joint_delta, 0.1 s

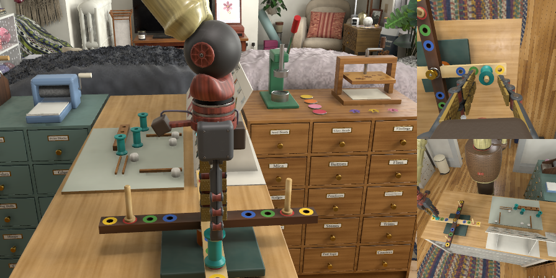R joints 24 52 24 62 0 42 -25, 689 -293 172, 0 0 -100, 2 -100 0, 48. Torso joints 429. Base. Camera 659 -956 574, 3 93 -37, 100 -4 -1

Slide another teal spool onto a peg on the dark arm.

R492453506535500508508500 B500500500
